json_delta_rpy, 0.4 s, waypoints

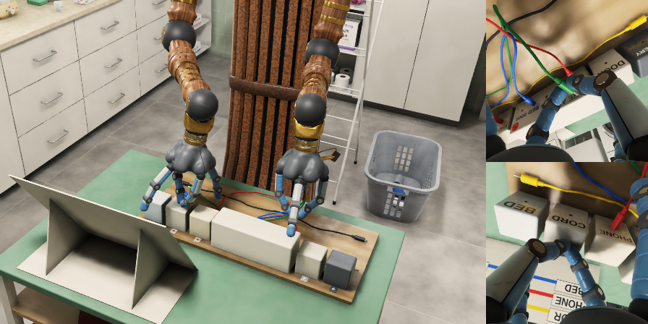R 649 -87 956, 16 -13 -98, 63 77 0, 0, tips 0 -7 179, 116 0 177, 0 7 179, -115 0 177. L 615 222 971, 20 2 -98, -6 100 1, 6, tips 0 13 178, 140 0 161, 0 -13 178, -140 0 161. Camera 1743 361 1854, -81 -21 -55, -28 96 5

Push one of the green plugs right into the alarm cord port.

{"right": {"position": {"x": -0.9, "y": 0.0, "z": -12.6}, "rotation": {"roll": 0.2, "pitch": 0.0, "yaw": 0.0}, "thumb": {"thumb_x": 0.0, "thumb_y": 6.1, "thumb_z": -3.3}, "index": {"index_x": -0.1, "index_y": 0.0, "index_z": 0.1}, "middle": {"middle_x": 0.1, "middle_y": -9.4, "middle_z": -5.1}, "ring": {"ring_x": -0.1, "ring_y": 0.0, "ring_z": -0.1}}, "left": {"position": {"x": 9.1, "y": -40.1, "z": -47.6}, "rotation": {"roll": -0.7, "pitch": -0.6, "yaw": -12.8}, "grip": 0.00, "thumb": {"thumb_x": 0.0, "thumb_y": -25.8, "thumb_z": -17.9}, "index": {"index_x": 0.3, "index_y": 0.0, "index_z": -0.3}, "middle": {"middle_x": -0.3, "middle_y": 36.5, "middle_z": -29.5}, "ring": {"ring_x": -0.1, "ring_y": 0.0, "ring_z": -0.1}}}
